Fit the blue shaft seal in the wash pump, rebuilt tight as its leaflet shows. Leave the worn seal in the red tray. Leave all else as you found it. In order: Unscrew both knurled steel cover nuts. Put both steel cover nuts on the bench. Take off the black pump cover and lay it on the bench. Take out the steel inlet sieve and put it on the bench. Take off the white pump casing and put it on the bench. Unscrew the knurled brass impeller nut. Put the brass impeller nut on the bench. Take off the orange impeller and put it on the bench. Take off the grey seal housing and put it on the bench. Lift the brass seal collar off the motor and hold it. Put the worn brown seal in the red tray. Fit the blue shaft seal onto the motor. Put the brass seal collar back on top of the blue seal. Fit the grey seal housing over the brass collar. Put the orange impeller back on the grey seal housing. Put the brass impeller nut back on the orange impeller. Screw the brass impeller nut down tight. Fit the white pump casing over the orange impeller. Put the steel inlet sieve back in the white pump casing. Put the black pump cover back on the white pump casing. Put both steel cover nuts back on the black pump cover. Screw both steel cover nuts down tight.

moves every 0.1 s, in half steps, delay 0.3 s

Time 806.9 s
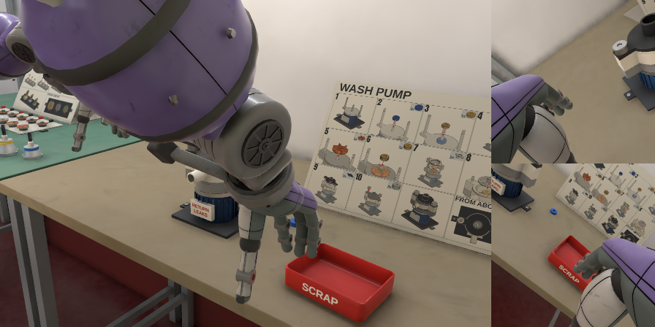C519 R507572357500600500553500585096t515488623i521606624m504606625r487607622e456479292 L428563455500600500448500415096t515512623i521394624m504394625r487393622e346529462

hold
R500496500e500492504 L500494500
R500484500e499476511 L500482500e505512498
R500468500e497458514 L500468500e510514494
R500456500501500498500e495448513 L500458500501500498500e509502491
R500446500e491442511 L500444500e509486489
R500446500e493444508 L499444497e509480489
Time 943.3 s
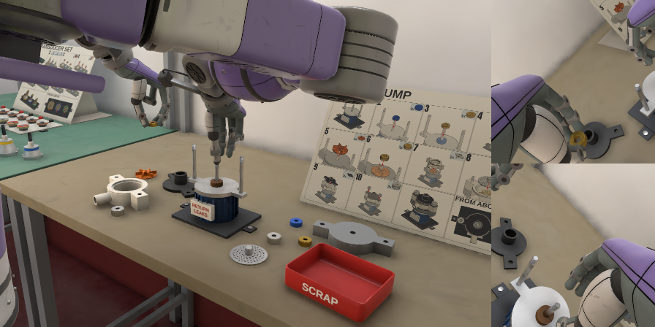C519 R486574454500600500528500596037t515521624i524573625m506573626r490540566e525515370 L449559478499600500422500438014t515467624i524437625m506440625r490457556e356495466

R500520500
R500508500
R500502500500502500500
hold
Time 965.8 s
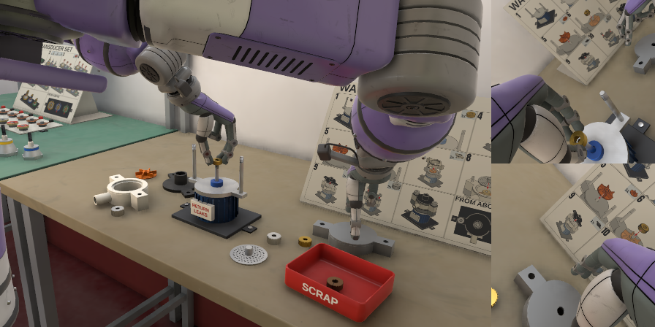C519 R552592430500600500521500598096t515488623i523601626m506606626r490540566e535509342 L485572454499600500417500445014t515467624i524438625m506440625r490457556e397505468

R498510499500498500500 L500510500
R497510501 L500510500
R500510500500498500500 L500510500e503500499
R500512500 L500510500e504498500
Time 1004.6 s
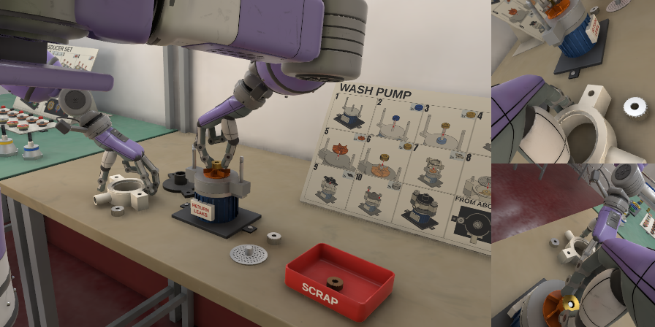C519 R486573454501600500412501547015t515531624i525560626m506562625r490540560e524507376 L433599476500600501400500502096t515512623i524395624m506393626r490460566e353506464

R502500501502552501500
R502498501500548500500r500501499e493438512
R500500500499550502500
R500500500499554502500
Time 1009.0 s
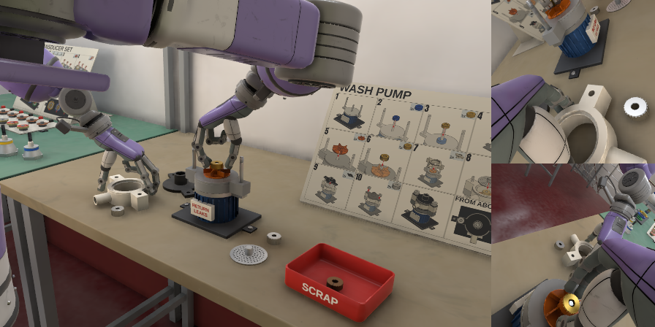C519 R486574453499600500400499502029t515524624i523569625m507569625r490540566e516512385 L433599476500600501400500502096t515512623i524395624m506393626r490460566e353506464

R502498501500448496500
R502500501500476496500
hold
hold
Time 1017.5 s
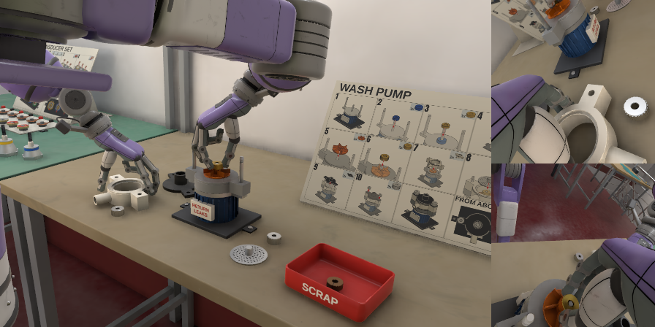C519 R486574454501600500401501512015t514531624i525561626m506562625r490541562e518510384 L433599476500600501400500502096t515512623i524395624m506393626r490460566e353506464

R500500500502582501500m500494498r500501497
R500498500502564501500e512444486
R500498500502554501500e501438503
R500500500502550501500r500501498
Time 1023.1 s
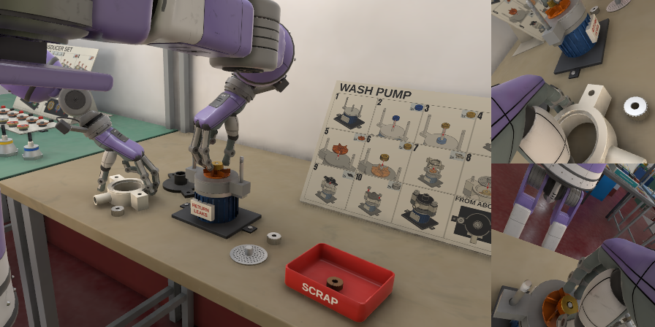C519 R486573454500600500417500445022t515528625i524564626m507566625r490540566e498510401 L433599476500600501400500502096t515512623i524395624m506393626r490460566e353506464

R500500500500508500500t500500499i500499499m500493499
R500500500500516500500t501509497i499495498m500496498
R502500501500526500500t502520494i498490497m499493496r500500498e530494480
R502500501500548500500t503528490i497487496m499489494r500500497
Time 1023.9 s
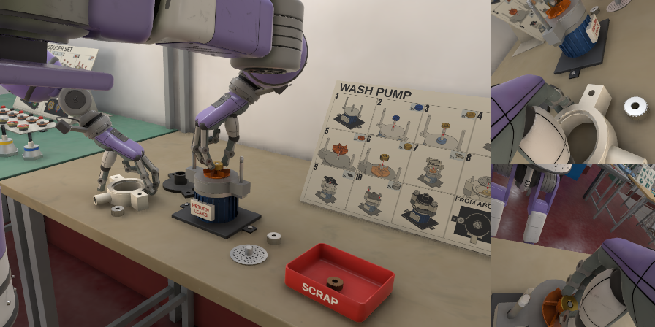C519 R486574454500600500402500480015t514531624i523561626m507561625r490540563e510509392 L433599476500600501400500502096t515512623i524395624m506393626r490460566e353506464

R500500500502602501500r500501497
R500500500501592503500t505528489r500501497e538452452
R500500500501572503500
R500500500502558501500
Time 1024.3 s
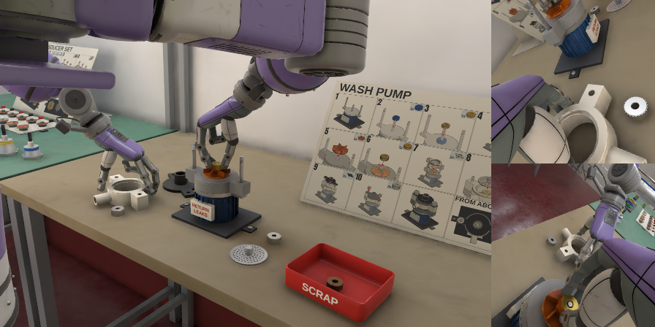C519 R486574454501600500414501551014t513531624i525560626m507561625r490541559e524505376 L433599476500600501400500502096t515512623i524395624m506393626r490460566e353506464

R500500500503552499500t506529489r500501499e497434505
R501500498500552500500e493446508
R499500497499552502500t506524491i497487495m499489495r500501499e502488497
R498500499499552502500t506522492r500501499e511536484
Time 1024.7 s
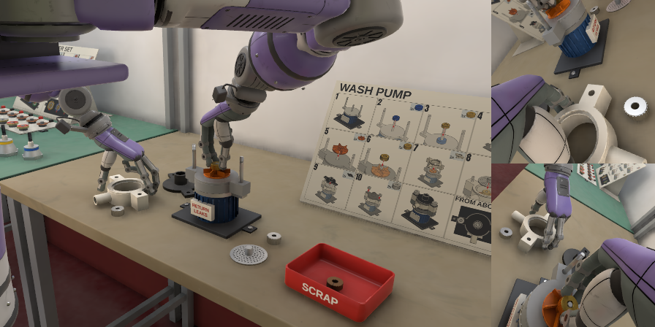C519 R486574454501600501446500584014t513531624i525560626m507561625r490542557e527493373 L433599476500600501400500502096t515512623i524395624m506393626r490460566e353506464

R500500500500552500500t507525491i496486495m499487494e510554483
R500500500500554500500t508529489i496485494m499486493
R500500500500556500500
R502500501500542500500
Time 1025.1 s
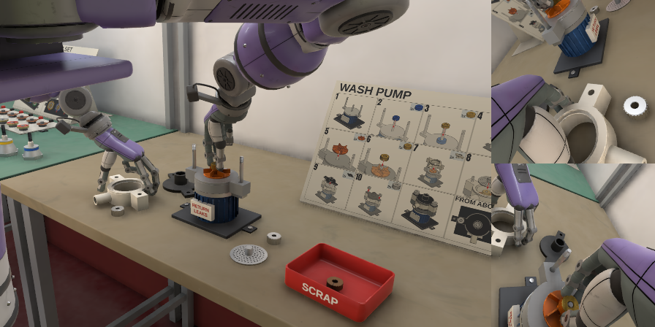C519 R486574454500600500480500598015t513531624i525560625m506561626r490543556e528496371 L433599476500600501400500502096t515512623i524395624m506393626r490460566e353506464

R502500501500520500500t509529488m499485493
R503500499
hold
hold
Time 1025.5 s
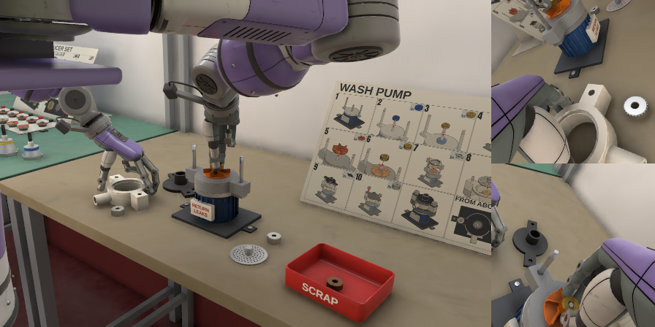C519 R485574454500600500508500600014t514531624i524559625m506562626r490543556e527502372 L433599476500600501400500502096t515512623i524395624m506393626r490460566e353506464

Rt505528489
hold
hold
hold
hold
hold
Rt504528489
hold
hold
hold
hold
hold
Rt503527489
hold
hold
hold
hold
hold
hold
hold
hold
hold
hold
hold
Rt502527489i498487495
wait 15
R504500500500510500500
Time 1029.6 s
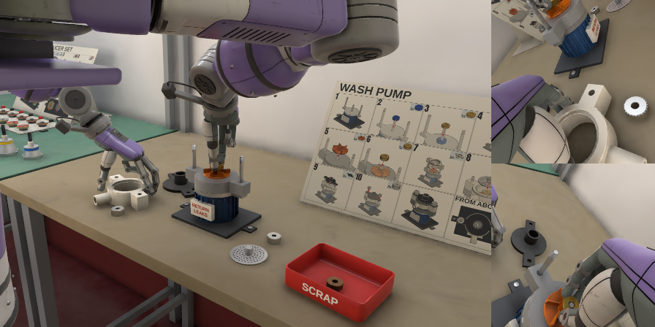C519 R485574454500600500508500600014t515532624i524559625m506562626r490543556e527502371 L433599476500600501400500502096t515512623i524395624m506393626r490460566e353506464

R504500500500520500500
R503500499498524499500
R504500500498524499500m499484492
R505500498500518500500
R505498498500512500500
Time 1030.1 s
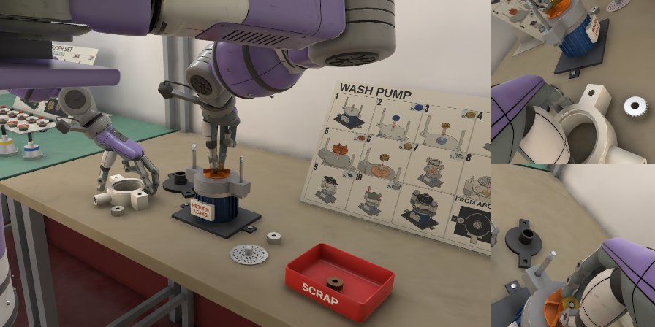C519 R485574454500600500519500598014t513532624i524558625m506562626r490543556e526503373 L433599476500600501400500502096t515512623i524395624m506393626r490460566e353506464

R505500498498510499500
R501500498500498500500
hold
R503500499
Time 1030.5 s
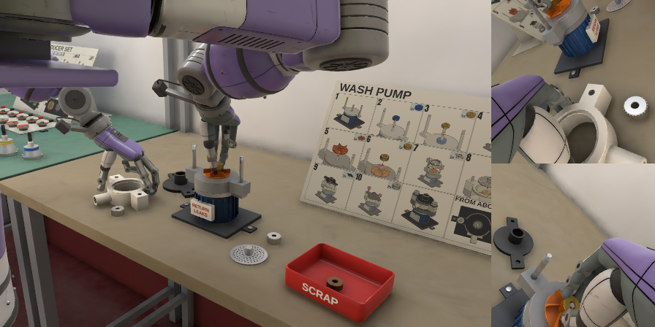C519 R485574454500600501528500596013t512532624i524558625m506563626r490543556e526504374 L433599476500600501400500502096t515512623i524395624m506393626r490460566e353506464

Rt507527490m499482492
hold
Rt506523492i497490496m500485493 Lt500494502i500501501m500502500
Rt502510497i499496498m500493497 Lt500490502i500505501m500505500
Rt499500500i501500500m500501500 Lt500491501i500505501
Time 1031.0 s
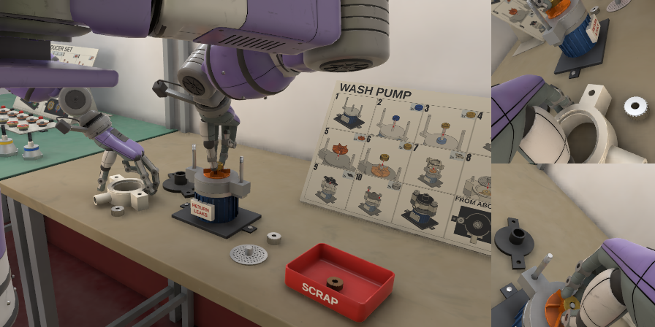C519 R485574454500600501526499597013t513532624i524558625m505562626r490543556e526505373 L433599476500600501400500502096t515512623i524395624m506393626r490460566e353506464

Rt500499500i501501500 Li500499500m500504500
Rt500499500i500502500m500502500 Lt500501500m500504500
Rt500498500i499502500m500502500 Lm500505500
Rt500496500i499505500m500504500 Lm500505500
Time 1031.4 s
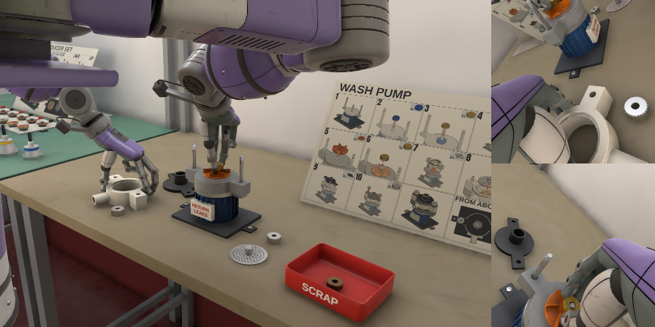C519 R485574454500600501526499597017t512530624i525559625m506564626r490543556e526504373 L433599476500600501400500502091t515505624i524400626m506398625r490460566e353506464

Rt502493500i500511500m500507500r500498505 Lm500505500
Ri500510500m500505499r500497506 Lm500505500
Rt502497500i500505500m500502499r500498507 Lt500491502i500502501m500503500
Rr500499505 Lt501480503i500507502m500507500r500500497
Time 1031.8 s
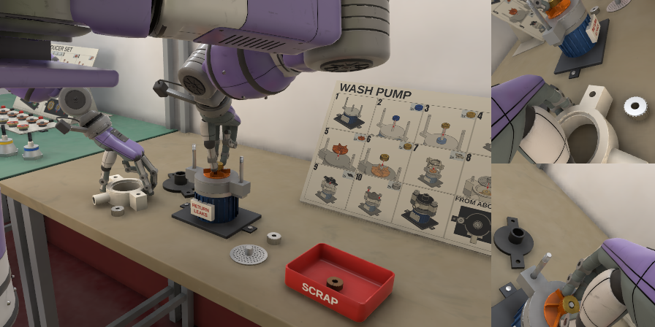C519 R485574454500600501526499596027t513525624i524566625m506569626r490542557e526504373 L433599476500600501400500502091t515507624i524398625m506404625r490460566e353506464

Rr500500504 Lt501471502i499512503m500512500
R500498500 Lm500514499r500500497
R500486500 L500488500i499511502m500515499r500500497
R500466500 L500472500500498500500t500476501r500500497
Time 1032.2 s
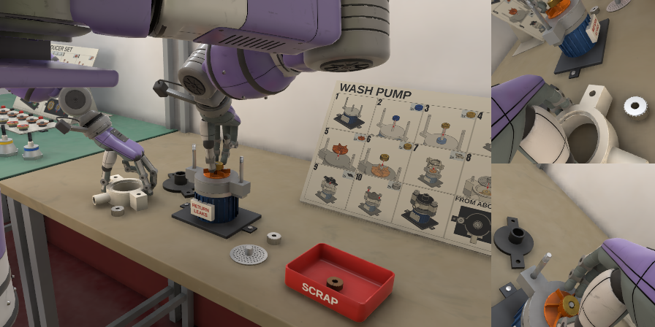C519 R485574454500600501526499596034t514522624i524571625m506571625r490540565e526504373 L433599476500600501400500502085t515502625i524400626m506404626r490460564e353506464

R504448489500496500500 L504444500500496500500r500500497
R512440475500492500500e518456471 L506422497500494500500
R523450451498488499500 L516404493500492500500i499508502r500499497
R534470427498488499500 L525404489499490502500
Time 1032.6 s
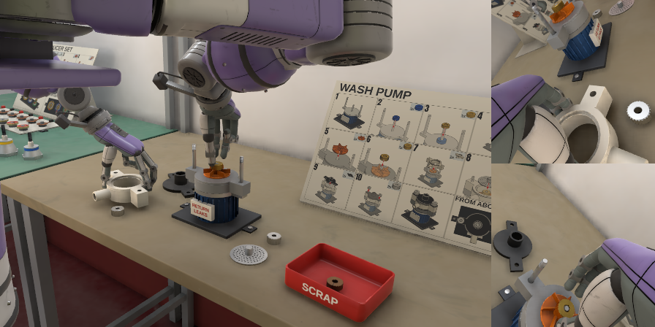C519 R486566452500600501524499597034t514522624i524571625m506571625r490540566e527501372 L434591476500600501400500500083t515501625i524402627m506404626r490460560e350503463

R540494412500486500500 L539406483499490502500e501464503
R543510407499486502500 L552410476498490499500i499510502r500499499e520464509
R540532412497486501500 L565422470498490499500
R537548422498486499500 L575436469500490500500
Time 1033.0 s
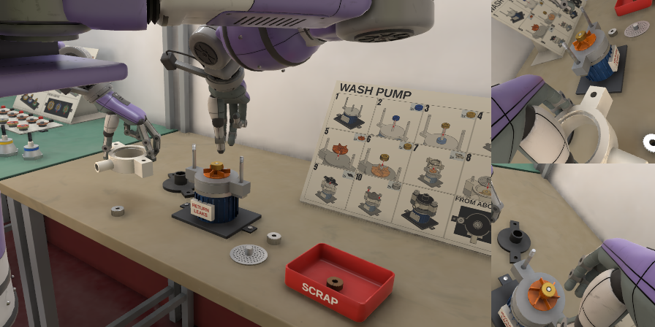C519 R492560439500600501516499599034t514522624i524571625m506571625r490540566e534495356 L439573474500600501400500494084t515501625i524401626m505404626r490459557e347495463

R530570434498484499500 L586454465500490500500r500499499
R525584447498486499500 L593466460498490499500
R518592464499486502500e498532476 L597480458498492499500e597488520
R512592479499486502500e496532495 L597490458500492500500e602490514
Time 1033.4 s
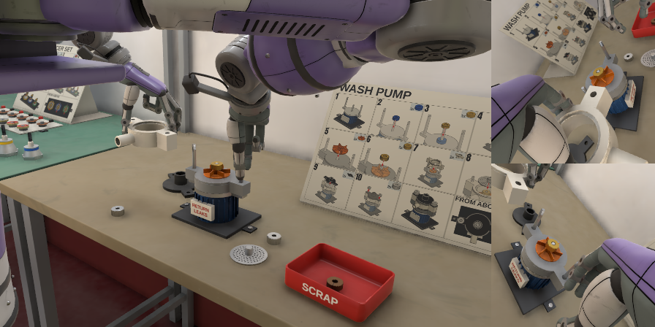C519 R500570422500600500506500600034t514522624i524571625m506571625r490540566e537499337 L454559468500600500401500487083t515501625i524402627m505404626r490458556e358490467

R506576490500490500500e496530507 L593498460500490500500e602498506
R500554496500494500500 L588504462500490500500e596506501
R499530497500496500500 L568512469501492498500e577512497
R500512500 L548514479
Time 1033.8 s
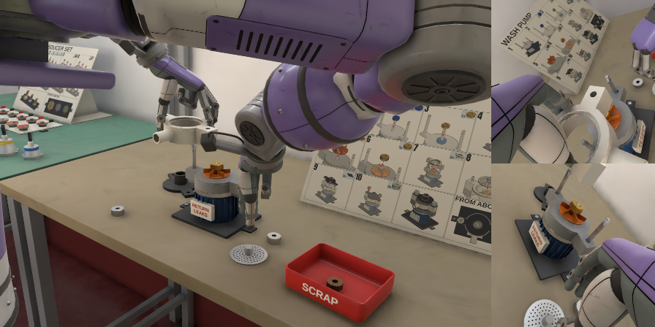C519 R502588417500600499496501600034t514522624i524571625m506571625r490540566e536506334 L475556459499600500402499480083t515501625i524402627m505404626r490457556e380488470

L524512490
L506504497
L498500499500498500500t499477501m501516499
hold
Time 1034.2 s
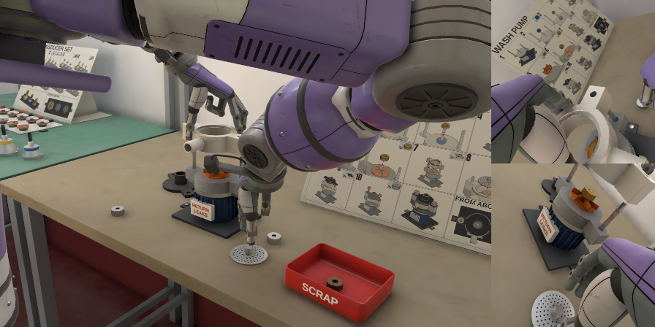C519 R502592417500600499494501600034t514522624i524571625m506571625r490540566e536508335 L486559454500600500403500477083t515501625i524401627m505404626r490457556e392491469

hold
Rt501502500i500499500m500499500
R500502500i499500500m501500500 L500500500497500498500
R499506502t501509498i499496499m500496499r500500499 L501500503493500496500
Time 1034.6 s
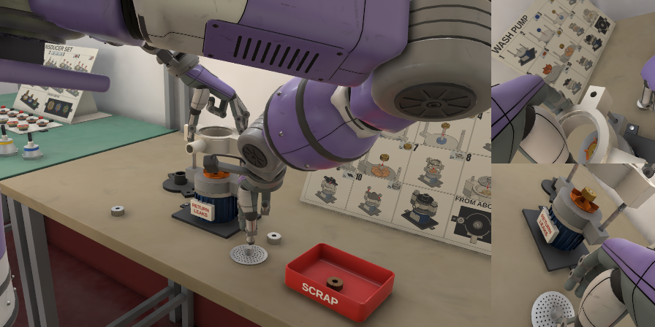C519 R502592417500600499494501600034t514522624i524571625m506571625r490540566e536508335 L485559454500600500403500476083t514501625i524402627m506404626r490457556e392491469

R499510502t500503500i500497500m500497500r500500501 L501502503
R500510500t500505499i500498500m500498500r500500499 L502504501497500498500
R500510500t500497501i500501501m500501501r500500501 L500506500
R500510500t500502500i500499500m500499500 L500508500t501477501
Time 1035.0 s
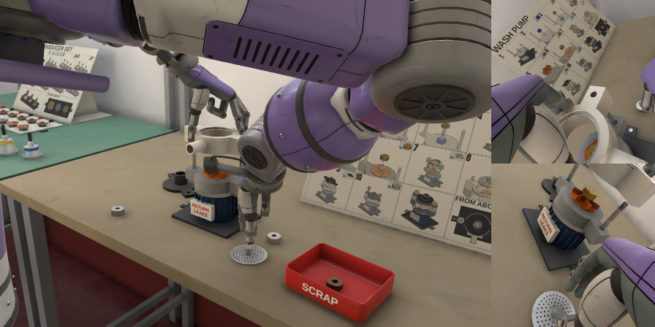C519 R502593417500600499494501600025t515528623i523568625m506568625r490540566e536509335 L486560454501600497403501476083t514501625i524402627m506404626r490457556e391492469

R500510500t501511497i499494498m500494498r500500498 L500510500
R500510500t500501500i500499500m500499500r500500499 L500510500
R500510500t499495501m500501501r500500501 L500510500
R500510500 L500510500
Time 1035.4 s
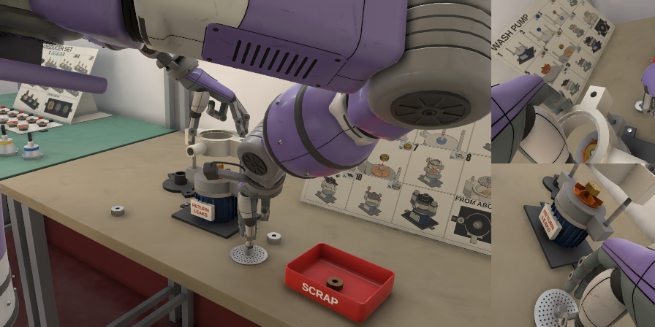C519 R502596417500600499494501600019t516531623i523566625m506566624r490540566e535510336 L486561454502600496403501476083t514501625i524402627m506404626r490457556e391493469

R500510500r500500501 L500510500
R500510500 L500510500
R498510499 L498510499
R498510499 L498510499
